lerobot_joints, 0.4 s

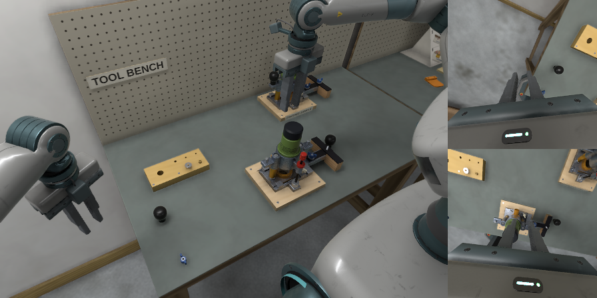R joints 122 39 -106 110 -66 86 62, 537 -188 256, -1 0 -100, 9 -100 0, 34. L joints 102 71 -91 119 98 -97 -102, 487 406 170, 0 0 -100, 49 -87 0, 26. Torso joints 684. Base. Camera 38 309 761, 61 -34 -71, -49 -87 0
{"right_j1.pos": 121.6, "right_j2.pos": 39.2, "right_j3.pos": -106.1, "right_j4.pos": 110.3, "right_j5.pos": -65.7, "right_j6.pos": 86.5, "right_j7.pos": 61.5, "right_grip.pos": 26, "left_j1.pos": 101.9, "left_j2.pos": 70.7, "left_j3.pos": -90.8, "left_j4.pos": 118.7, "left_j5.pos": 98.5, "left_j6.pos": -97.2, "left_j7.pos": -102.1, "left_grip.pos": 20, "t1.pos": 683.7, "forward.pos": 0.0, "left.pos": 0.0, "turn_left.pos": 0.0}

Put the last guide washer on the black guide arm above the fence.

{"right_j1.pos": 117.7, "right_j2.pos": 24.0, "right_j3.pos": -104.3, "right_j4.pos": 98.0, "right_j5.pos": -65.4, "right_j6.pos": 84.2, "right_j7.pos": 59.9, "right_grip.pos": 26, "left_j1.pos": 101.8, "left_j2.pos": 70.8, "left_j3.pos": -90.8, "left_j4.pos": 118.8, "left_j5.pos": 98.4, "left_j6.pos": -97.1, "left_j7.pos": -102.1, "left_grip.pos": 20, "t1.pos": 684.4, "forward.pos": 0.0, "left.pos": -0.1, "turn_left.pos": 0.0}
